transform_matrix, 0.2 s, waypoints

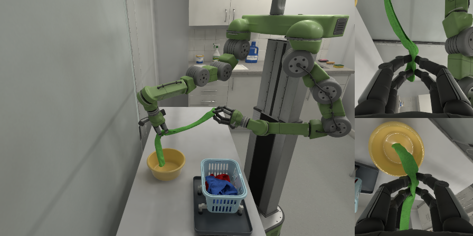R 598 -103 254, -30 -20 -93, 9 -98 19, 0, tips 16 -6 146, 18 10 147, -18 6 148, -18 -9 147. L 286 -65 320, 58 -81 14, -5 13 99, 0, tips 16 7 147, 18 -10 147, -18 -7 148, -18 8 148. Base. Camera 904 804 821, -36 -82 -45, -91 41 -2
right matrix: 0.951 0.089 -0.296 0.598 0.028 -0.978 -0.204 -0.103 -0.307 0.186 -0.933 0.254; gripper: 0.000; thumb: 0.016 -0.006 0.146; index: 0.018 0.010 0.147; middle: -0.018 0.006 0.148; ring: -0.018 -0.009 0.147
left matrix: 0.816 -0.051 0.576 0.286 0.577 0.130 -0.806 -0.065 -0.034 0.990 0.136 0.320; gripper: 0.000; thumb: 0.016 0.007 0.147; index: 0.018 -0.010 0.147; middle: -0.018 -0.007 0.148; ring: -0.018 0.008 0.148
base: 0.000 0.000 0.000

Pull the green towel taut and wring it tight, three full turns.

right matrix: 0.929 0.010 -0.370 0.596 -0.011 -0.998 -0.056 -0.116 -0.370 0.056 -0.927 0.250; thumb: 0.018 0.031 0.118; index: 0.018 -0.043 0.101; middle: -0.018 -0.045 0.100; ring: -0.018 0.042 0.102
left matrix: 0.788 0.039 0.614 0.305 0.575 0.309 -0.758 -0.063 -0.219 0.950 0.222 0.377; thumb: 0.019 -0.033 0.117; index: 0.018 0.042 0.102; middle: -0.018 0.043 0.100; ring: -0.018 -0.043 0.100
